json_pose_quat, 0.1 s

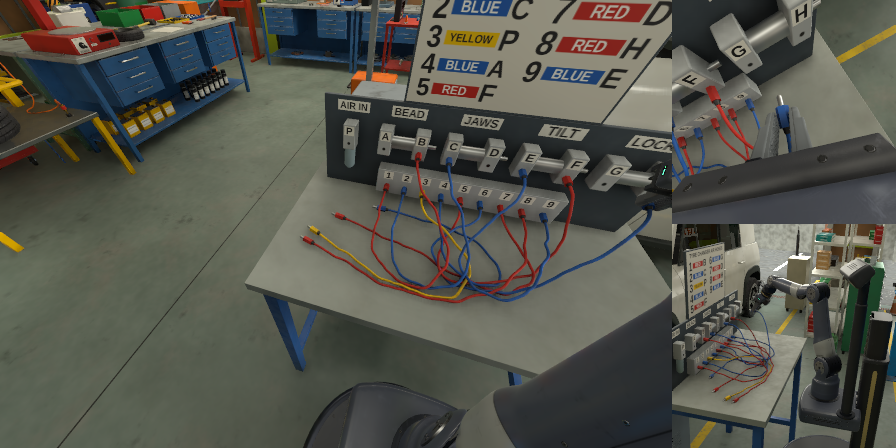R 544 -300 209, 55 -14 -82, -24 -97 1, 16. Base. Camera 17 176 531, 66 20 -73, 29 -96 0
{"arm": {"position": [0.544, -0.300, 0.209], "rotation": [0.039, 0.947, -0.116, 0.296], "gripper": 0.016}, "base": [0.000, 0.000, 0.000]}

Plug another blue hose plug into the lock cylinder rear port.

{"arm": {"position": [0.567, -0.288, 0.206], "rotation": [0.016, 0.952, -0.046, 0.301], "gripper": 0.000}}
